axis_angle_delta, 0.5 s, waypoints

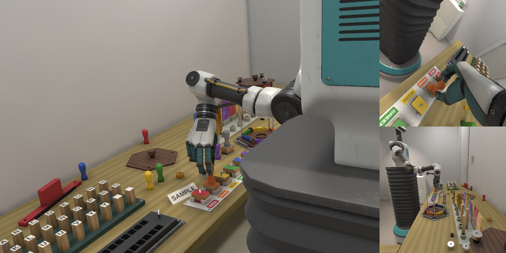R 463 -288 83, 1 0 -100, -26 97 0, 32, tips 15 24 124, 24 70 125, 6 70 125, -10 40 66, -22 39 59. Base. Camera -100 548 546, 56 -76 -32, -82 -56 -10

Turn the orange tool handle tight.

position: -0.2 0.0 0.2; rotation: 0.15 0.29 0.95 1.0; gripper: 2.9; thumb: 0.0 0.3 0.0; index: 0.0 -0.2 0.0; middle: 0.1 -0.3 0.0; ring: 0.0 0.0 0.0; little: 0.0 0.0 0.0
base: 0.0 0.0 0.0
